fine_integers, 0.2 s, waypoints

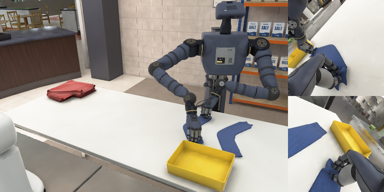R 610 -213 16, 2 1 -100, 98 19 2, 10, tips 15 33 124, 21 58 125, 4 57 125, -12 58 122, -28 60 109. L 346 -132 16, 1 -1 -100, -69 72 -2, 6, tips 15 -35 125, 21 -54 126, 4 -57 125, -13 -58 122, -28 -59 109. Base. Camera 1762 -345 783, -91 -12 -41, -11 99 -4
60962,-21311,1607,19926,24136,263,1017,1501,3253,12418,2083,5804,12547,433,5736,12521,-1242,5751,12163,-2771,6017,10898,34605,-13208,1596,-11697,29082,-280,554,1493,-3477,12459,2106,-5395,12572,436,-5669,12494,-1287,-5795,12159,-2770,-5905,10914,0,0,0

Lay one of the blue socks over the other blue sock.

60624,-21397,1284,19956,24153,202,230,1503,3664,12417,2083,5305,12547,433,5235,12521,-1242,5250,12163,-2772,5505,10899,34730,-13255,1379,-11717,29083,-216,11,1492,-3980,12455,2107,-4793,12483,436,-5270,12547,-1287,-5295,12159,-2770,-5405,10914,-3,0,-3
